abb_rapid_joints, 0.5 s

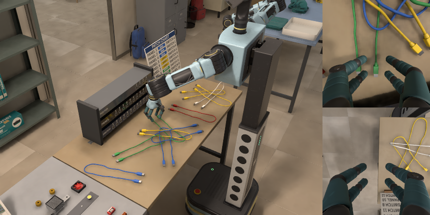R joints 42 118 -66 134 92 -62 -70, 272 -422 236, 0 0 -100, 0 100 0, 37, tips 19 -27 131, 19 27 131, -19 27 131, -19 -27 131. L joints 64 47 -102 95 67 -62 -56, 423 217 44, 0 1 -100, 37 93 1, 38, tips 19 27 131, 19 -27 131, -19 -27 131, -19 27 131. Torso joints 825. Base. Camera -419 1483 1219, 43 -69 -59, -85 -53 0
T_ROB_R: MoveAbsJ [42.3,117.6,-65.6,134.2,91.7,-62.1,-69.6], vmax, fine, tool0;
T_ROB_R: g_MoveTo 37.5;
T_ROB_R: Set_thumb [18.6,-27.0,131.1];
T_ROB_R: Set_index [18.6,26.7,130.8];
T_ROB_R: Set_middle [-18.6,26.7,130.8];
T_ROB_R: Set_ring [-18.6,-26.7,130.8];
T_ROB_L: MoveAbsJ [64.1,47.3,-102.2,95.5,66.8,-62.0,-55.6], vmax, fine, tool0;
T_ROB_L: g_MoveTo 37.6;
T_ROB_L: Set_thumb [18.6,27.0,131.1];
T_ROB_L: Set_index [18.6,-26.7,131.2];
T_ROB_L: Set_middle [-18.6,-26.7,131.2];
T_ROB_L: Set_ring [-18.6,26.5,131.2];
Set_torso [825.2];
Set_base [0.0,0.0,0.0];

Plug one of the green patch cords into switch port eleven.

T_ROB_R: g_MoveTo 37.6;
T_ROB_R: Set_thumb [18.6,-26.6,130.8];
T_ROB_R: Set_index [18.6,26.7,130.7];
T_ROB_R: Set_middle [-18.6,26.7,130.7];
T_ROB_R: Set_ring [-18.6,-26.7,130.7];
T_ROB_L: MoveAbsJ [61.1,44.5,-102.6,90.3,65.6,-58.9,-56.4], vmax, fine, tool0;
T_ROB_L: g_MoveTo 37.7;
T_ROB_L: Set_thumb [18.6,27.3,131.2];
T_ROB_L: Set_index [18.6,-27.1,131.3];
T_ROB_L: Set_middle [-18.6,-27.1,131.2];
T_ROB_L: Set_ring [-18.6,26.9,131.2];
Set_base [-0.1,0.0,0.0];
